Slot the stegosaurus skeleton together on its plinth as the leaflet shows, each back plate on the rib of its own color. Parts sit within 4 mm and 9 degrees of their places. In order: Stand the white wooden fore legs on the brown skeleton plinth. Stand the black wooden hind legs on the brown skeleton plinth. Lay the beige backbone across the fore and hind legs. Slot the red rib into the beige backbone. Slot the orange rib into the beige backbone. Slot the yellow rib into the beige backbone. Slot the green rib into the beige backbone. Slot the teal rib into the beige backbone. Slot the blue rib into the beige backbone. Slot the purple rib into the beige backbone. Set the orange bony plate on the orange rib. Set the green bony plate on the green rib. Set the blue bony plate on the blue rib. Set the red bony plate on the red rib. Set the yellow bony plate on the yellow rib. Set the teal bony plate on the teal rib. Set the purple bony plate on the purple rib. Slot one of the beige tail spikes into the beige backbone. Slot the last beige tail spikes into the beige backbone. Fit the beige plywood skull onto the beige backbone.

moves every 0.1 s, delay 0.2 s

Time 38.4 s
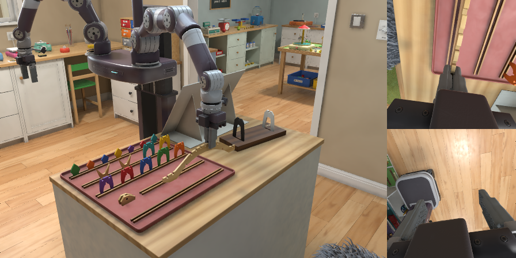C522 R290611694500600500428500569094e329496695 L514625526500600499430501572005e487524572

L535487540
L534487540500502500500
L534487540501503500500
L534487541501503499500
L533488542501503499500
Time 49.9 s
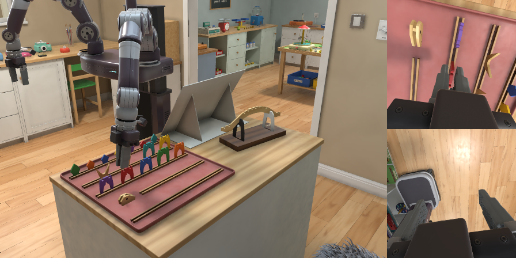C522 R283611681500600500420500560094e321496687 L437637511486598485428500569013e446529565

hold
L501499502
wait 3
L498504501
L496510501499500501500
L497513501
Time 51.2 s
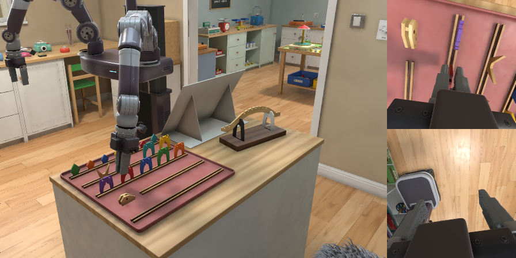C522 R283611681500600500420500560094e321496687 L436644511486598485428500569013e446534564

hold
hold
L501499500500500500486
hold
L500499501
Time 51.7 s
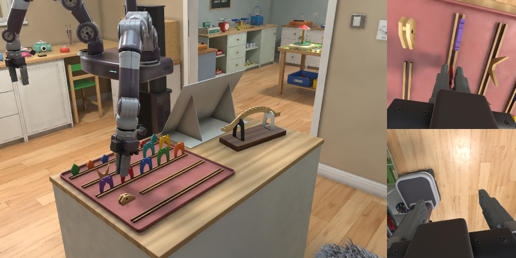C522 R283611681500600500420500560094e321496687 L436645511486598485428500569013e446535564

hold
hold
hold
L501498501
L501489501
L501477501
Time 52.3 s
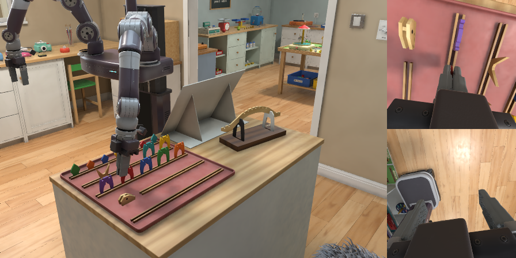C522 R283611681500600500420500560094e321496687 L436645511486598485428500569006e446535564

L505467504500499500500
L510462508500498500500
L519463515501495500500
L529469522501493500500
L536477526501491500500
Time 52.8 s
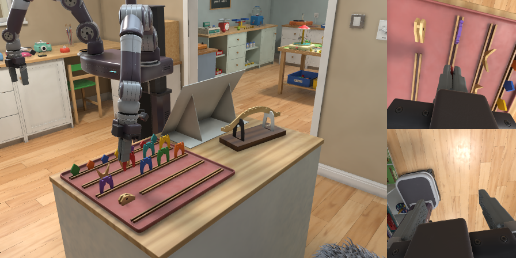C522 R283611681500600500420500560094e321496687 L439630513486598483426501567006e447524567

L540483529501489500500
L542487531501488500500
L542489531501488500500
L542488531501488500500
L543488531501487499500
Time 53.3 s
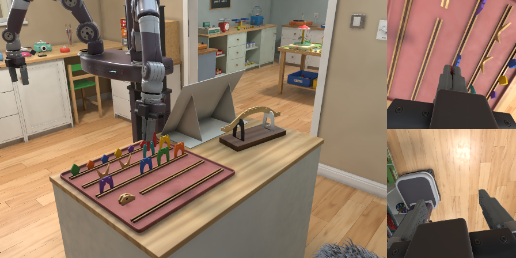C522 R283611681500600500420500560094e321496687 L460620528489598481414500552006e458508578

L543489532501487499500
L542489532501488500500
L542489532501488500500
L542490531501488499500
L543492531501488499500
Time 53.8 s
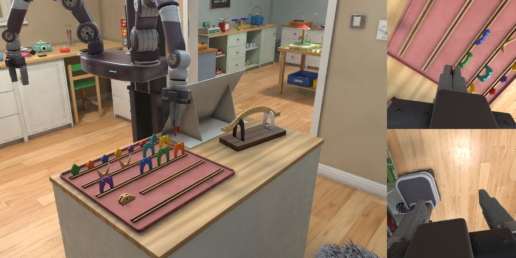C522 R283611681500600500420500560094e321496687 L484613544493597479405500530006e470500590

L543493532501488500500
L543494532501488500500
L544494532501487499500
L543495532501487499500
L543497532501488500500
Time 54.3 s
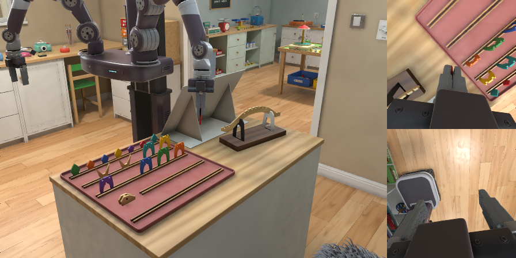C522 R283611681500600500420500560094e321496687 L507609560498598478400500508006e481496601

L544498532501488500500
L544499532501488499500
L543500532500488499500
L544500532500487499500
L544501532501487499500
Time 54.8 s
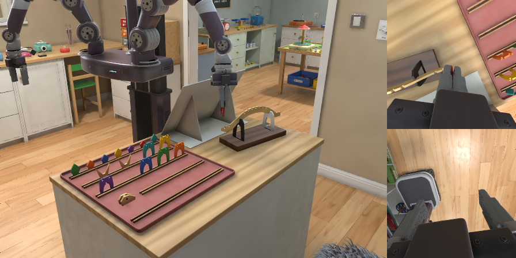C522 R283611681500600500420500560094e321496687 L531607577503598479401499485006e492497611

L544502532501488499500
L544502531500488500500
L543503531500487500500
L543503532501487499500
L543502532501488499500
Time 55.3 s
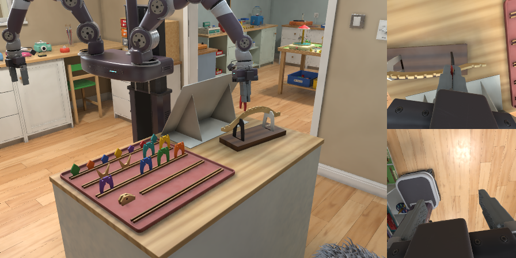C522 R283611681500600500420500560094e321496687 L556608594507598480407499462006e503503621

L541504531501490499500
L538507528500492499500
L533512524500494499500
L526517519500496499500
L515518511
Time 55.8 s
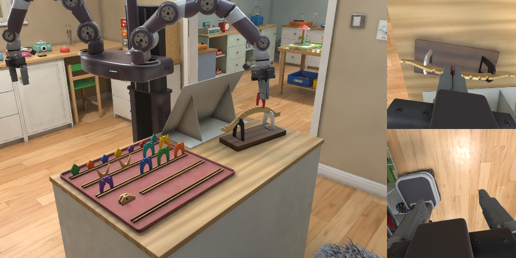C522 R283611681500600500420500560094e321496687 L578611610511598482416499446006e515514629

L506516505
L501509502
hold
hold
hold
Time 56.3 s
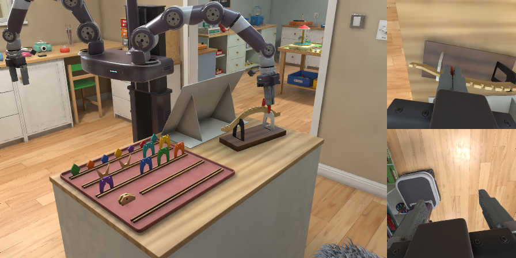C522 R283611681500600500420500560094e321496687 L584619614512598482417500444006e520525632

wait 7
L498499499
hold
hold
hold
L500502500501499500500
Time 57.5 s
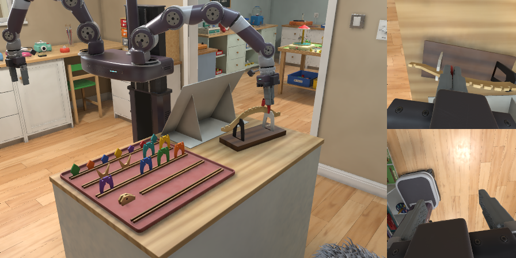C522 R283611681500600500420500560094e321496687 L584619614512598482417500444006e520524632

L500504500
L499505500
L499505500500500499500
L499506500
L499508500
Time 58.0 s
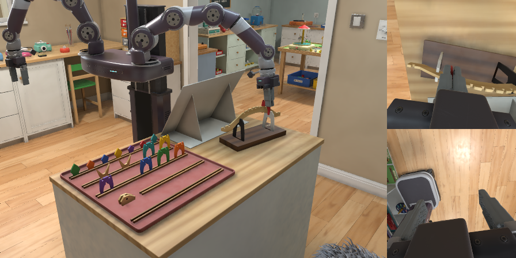C522 R283611681500600500420500560094e321496687 L584621614512598483418500443006e520526631

L500509500
L500508500
L499504500
L498501500
hold
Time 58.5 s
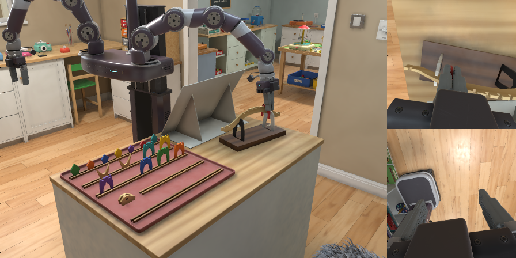C522 R283611681500600500420500560094e321496687 L584625614513598483418501443006e521529631

hold
L499501500500500500510
L499501500500500500508
hold
hold
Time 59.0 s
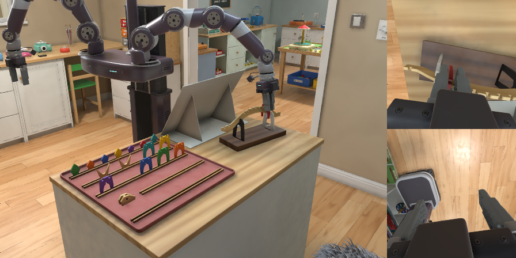C522 R283611681500600500420500560094e321496687 L584625614513598483418501443016e521529631

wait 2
L499493500
L499483500
L496477498
L491475493500499500500
L481479486501495501500
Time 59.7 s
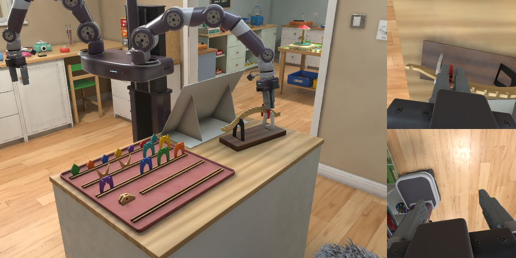C522 R283611681500600500420500560094e321496687 L584622614513598483418501443014e520526631

L471486479501489501500
L466492476501484502500
L467495477502483502500
L469496478502482502500
L469497478501482503500
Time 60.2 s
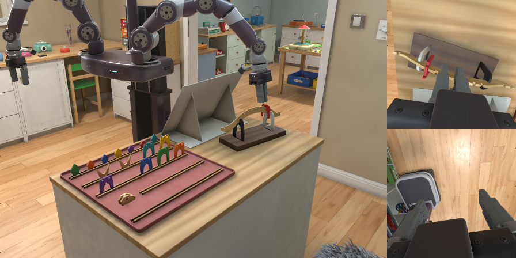C522 R283611681500600500420500560094e321496687 L572613606514598487428501431014e512512625

L469498478501482503500
L470498478501482502500
L469498478500482502500
L468498479500482503500
L468499479501482503500
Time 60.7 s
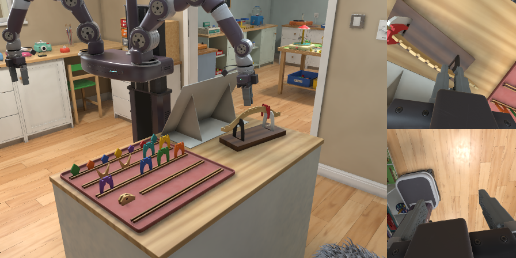C522 R283611681500600500420500560094e321496687 L555612593514599494456501410014e503505616

L469500480501482503500
L468501480500482503500
L468501481499482502500
L467502482499482502500
L467504483500482503500
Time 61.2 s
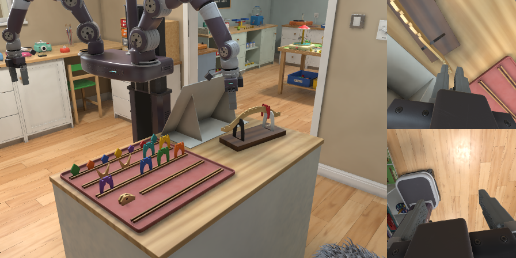C522 R283611681500600500420500560094e321496687 L537612582511599500489501401014e495502607

Re501500500 L466506483500482503500e490498484
L466506484499482503500
L466508486499482503500
L465510487498481502500
L465512489498482502500
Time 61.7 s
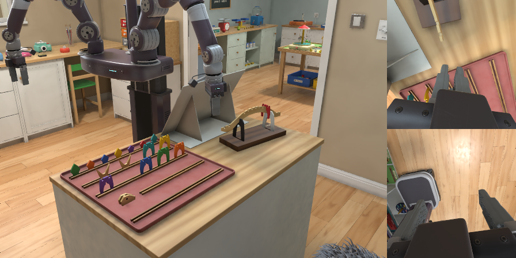C522 R283611681500600500420500560094e321496687 L519614572507600503524501403014e487500599

L466513491499482502500
L466515492499482502500
L467517493498482502500
L469522495498484502500
L474527497498487502500
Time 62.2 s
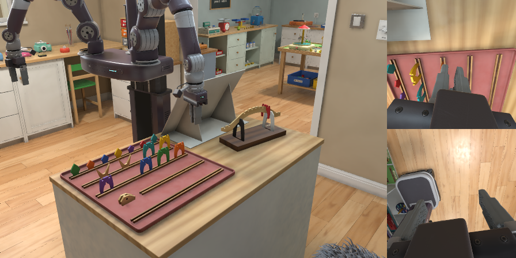C522 R283611681500600500420500560094e322496687 L499622566503600502556500417014e480503592

L482527498498491501500
L491522499499496501500
L497514500
hold
hold
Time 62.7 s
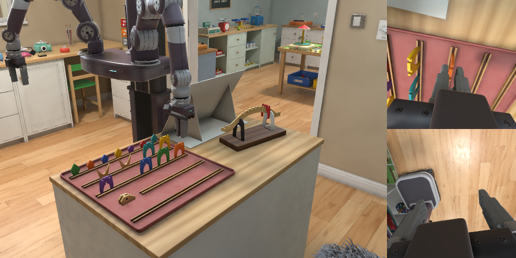C522 R283611681500600500420500560094e321496687 L487635564501600501572500431014e477512584

hold
hold
hold
hold
L502500501
hold
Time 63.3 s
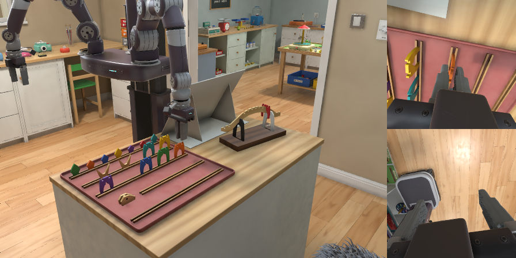C522 R283611681500600500420500560094e321496687 L487636564500600500572500431014e477513584

hold
hold
L501505501499500500500
L502510501
L502512501
L501512500499500499500
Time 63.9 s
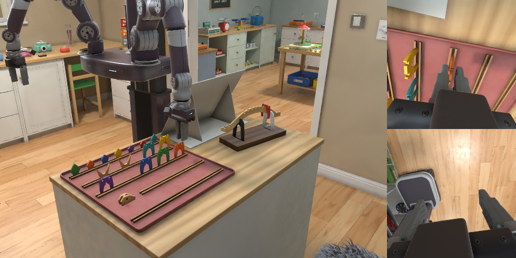C522 R283611681500600500420500560094e321496687 L487638564500600500572500431014e478514584

L500512501
L500509501
L500504501
hold
hold
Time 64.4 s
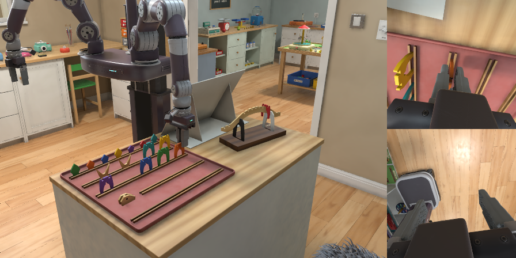C522 R283611681500600500420500560094e321496687 L488644564501600499572499431014e479520582

L500499501500500500486
hold
hold
hold
hold
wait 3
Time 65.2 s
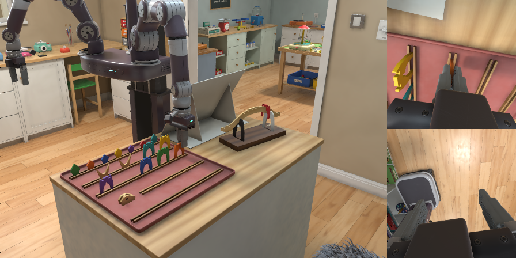C522 R283611681500600500420500560094e321496687 L488645564501600499572499431005e479520581

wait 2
L501493500
L501482500
L504471502500498500500
L510461503500495500500
L518458505500490501500
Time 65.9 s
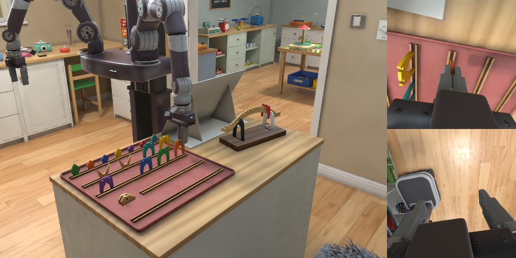C522 R283611681500600500420500560094e321496687 L488639564501600499572498431006e479517583

L527459507501486501500
L534462509501483500500
L539466512501482500500
L541470515501481500500
L542473518501481500500
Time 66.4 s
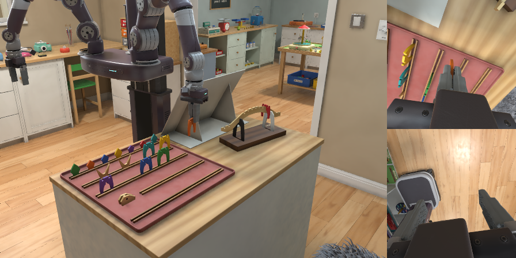C522 R283611681500600500420500560094e321496687 L502618568501600499587499450006e480501595

L542477522501481500500
L543481525501481500500
L543485528501482500500
L543489530501482499500
L542493531501481499500
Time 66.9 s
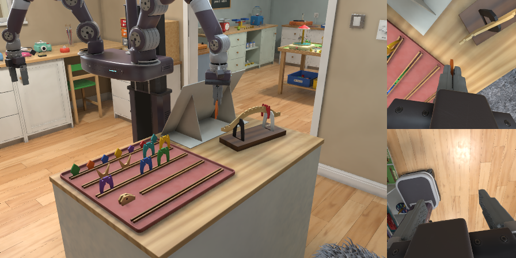C522 R283611681500600500420500560094e321496687 L525605579500600499599500484006e488496607

L541497533500481499500
L540499534500482499500
L540501536501482500500
L540502536501481500500
L539503536501481499500
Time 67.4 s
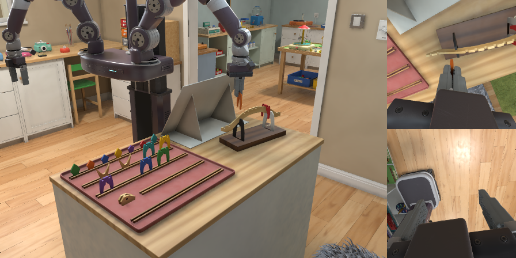C522 R283611681500600500420500560094e321496687 L548602596500600499598500519006e499499617

L537505534501482499500
L535510532500483499500
L530516528500486499500
L522523521501490499500
L514525513501494499500
